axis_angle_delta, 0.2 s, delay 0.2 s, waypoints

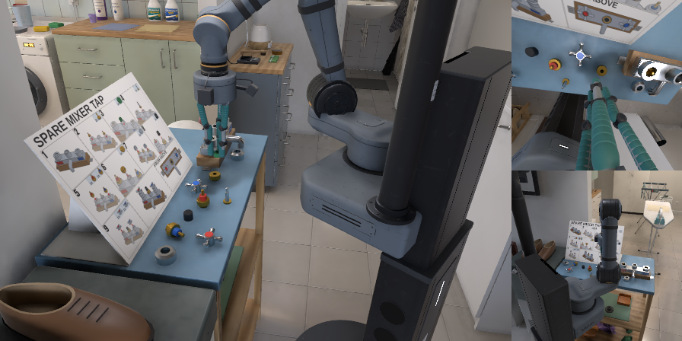R 401 188 101, 0 0 -100, 100 -5 0, 19. Base. Camera -286 796 563, 58 -64 -50, -73 -68 2

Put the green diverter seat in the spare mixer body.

position: 7.3 -6.4 1.5; rotation: -0.57 -0.78 0.26 0.5; gripper: 1.2
base: 0.0 0.0 0.0
